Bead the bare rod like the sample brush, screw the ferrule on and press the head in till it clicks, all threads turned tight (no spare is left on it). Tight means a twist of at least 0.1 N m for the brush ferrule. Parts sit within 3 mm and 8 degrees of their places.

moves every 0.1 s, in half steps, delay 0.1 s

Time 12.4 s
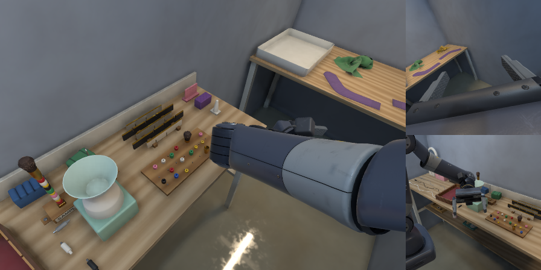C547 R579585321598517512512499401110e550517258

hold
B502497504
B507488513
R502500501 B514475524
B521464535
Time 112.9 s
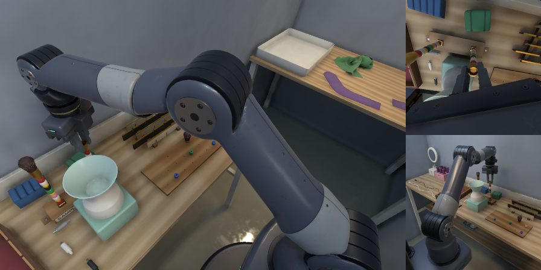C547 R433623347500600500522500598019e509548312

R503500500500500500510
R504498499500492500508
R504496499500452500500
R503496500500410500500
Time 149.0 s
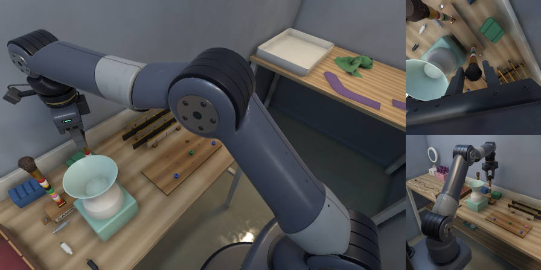C547 R433616347500600500454500589038e510546311

R503460500
R507440502
R515432503501500504500
R537442511506500513500
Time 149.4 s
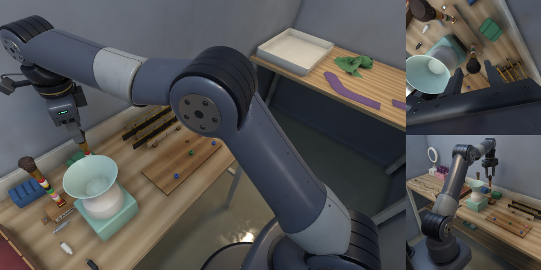C547 R434609347500600500454500589045e510545311

R562458517510500523500
R579470522514500530500
R584478523515500532500
R585482524514500530500
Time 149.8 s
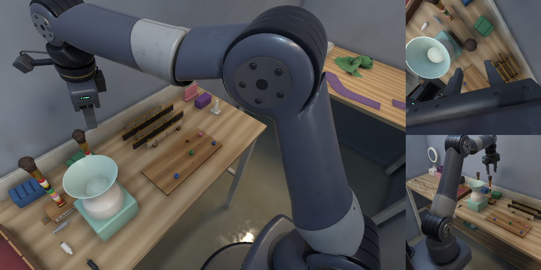C547 R445599351485599507455486588045e528529306

R581484522514500527500
R565486517510500523500
R546490512507500515500
R523496507
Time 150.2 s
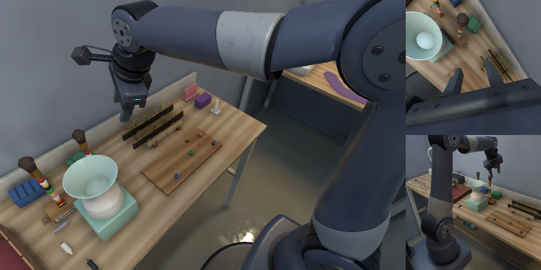C547 R462595355464592517459468586045e550518299

R507498502501500502500
hold
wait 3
R500500500
hold
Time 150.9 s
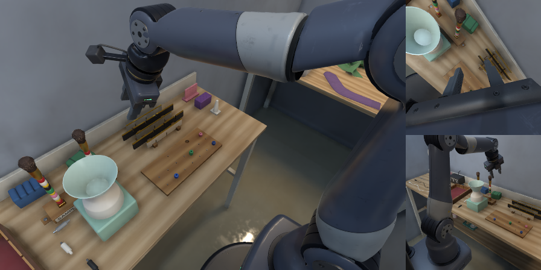C547 R464594356462590519460466585045e553517297

hold
R502500499
hold
hold
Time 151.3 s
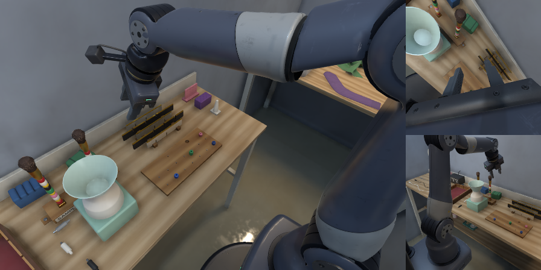C547 R464595356462591518460466585045e553517297

hold
hold
hold
hold
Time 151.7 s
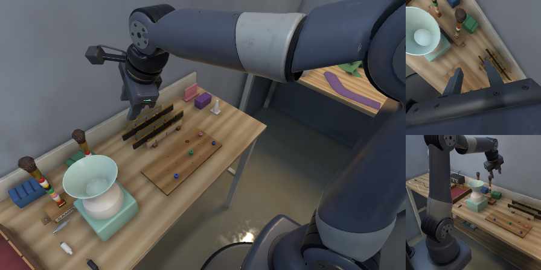C547 R464595356462591518460466585045e553517297

done
